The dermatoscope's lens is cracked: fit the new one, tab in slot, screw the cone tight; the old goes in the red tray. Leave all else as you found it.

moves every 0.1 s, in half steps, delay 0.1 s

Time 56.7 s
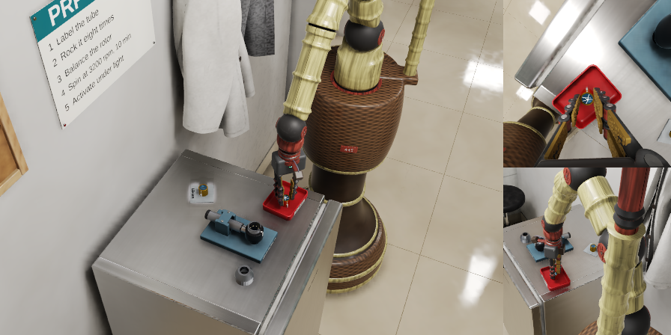C544 R530820550500600500405500468028e561666605

hold
hold
R503498503
hold
hold
R503498503500500500520
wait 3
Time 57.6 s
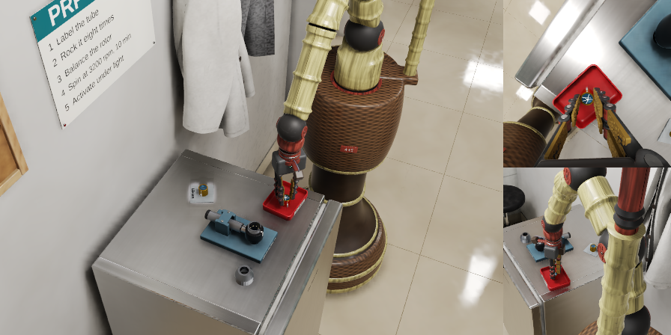C544 R530820550500600500405500468028e561666605

hold
hold
hold
hold
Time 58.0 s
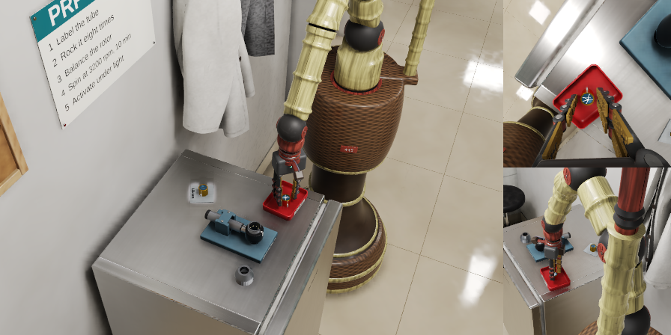C544 R530820551500600500405500468045e561666605

hold
hold
R502476501
R497456501500502500500
R481438503500506500500
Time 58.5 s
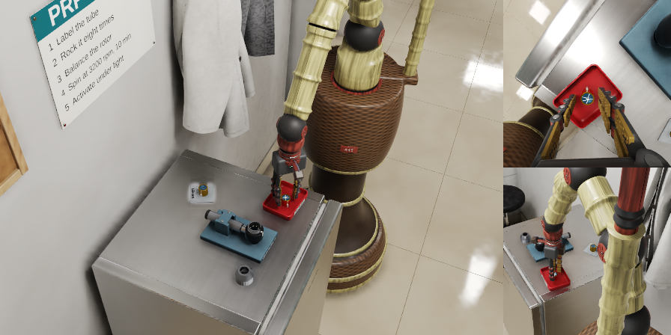C544 R530819550500600500405500468048e561665605

R459434509500512500503
R427454513500522500500
R402482516500530500500
R391500517500534500500
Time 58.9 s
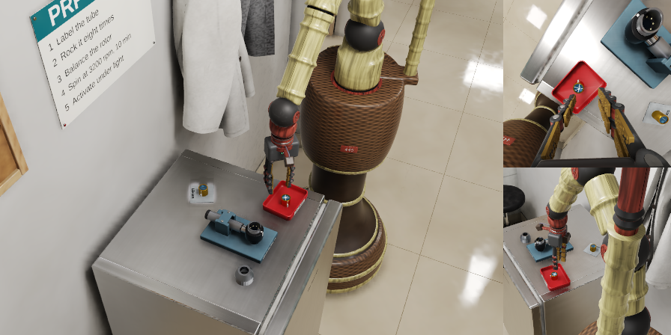C544 R521807552500600500403500477048e560660611

R389500517502534501503
R389496517501532503500
R393496518499532502500
R393496518499534502500
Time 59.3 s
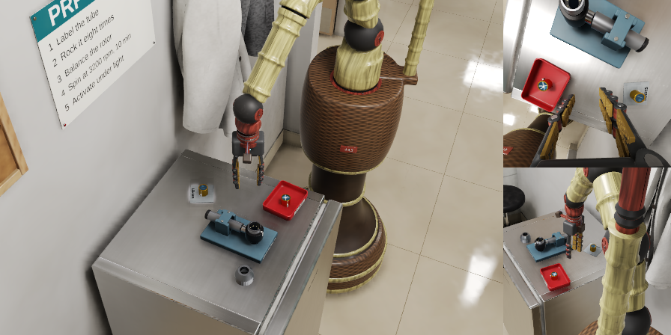C544 R497807555501600500400501501052e548665612

R393496518501532503503
R400500517501530503500
R411502515499530502500
R439508511499526502500
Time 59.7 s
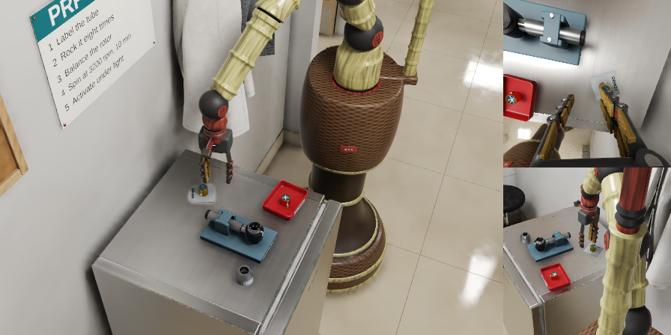C544 R474807559501600500403501525055e535672613

R466510508501520503500
R490506502501510503500
hold
R504498502499500502500
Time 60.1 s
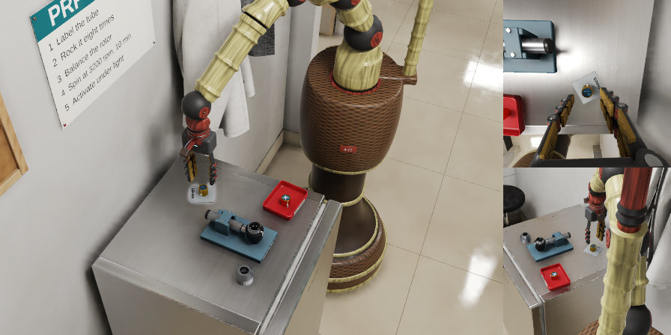C544 R464809561501600500408501539055e530676613

R503498503
hold
hold
hold
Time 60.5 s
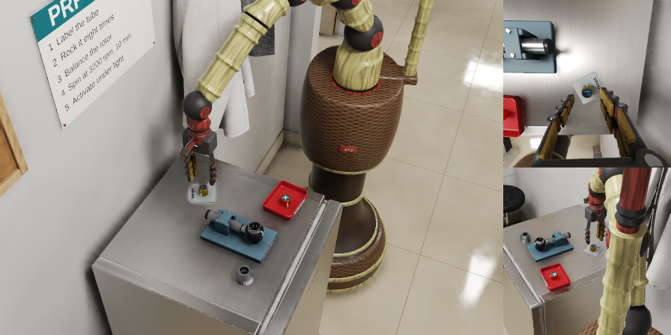C544 R464809560500600500408500539055e530676613

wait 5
R503508503
R503520503
R503532503
R502534501
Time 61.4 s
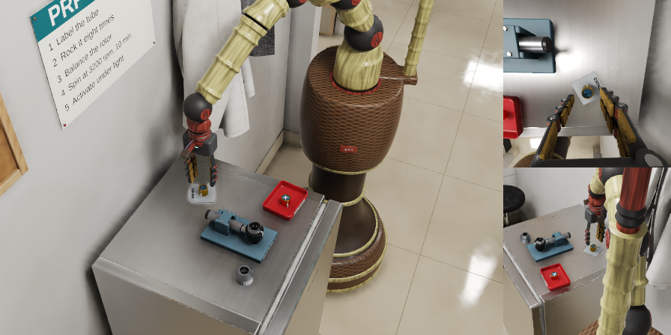C544 R465812561500600500408500539055e529678612

R502530501
R503522503
R503510503
hold
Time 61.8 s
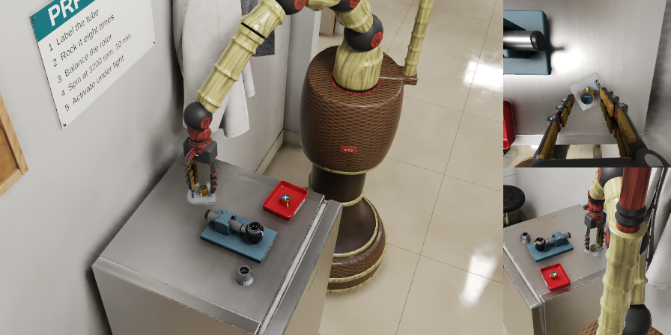C544 R465819561500600500408500539055e527682611

hold
R502496501499498502463
R502496501
R502496501500500500500
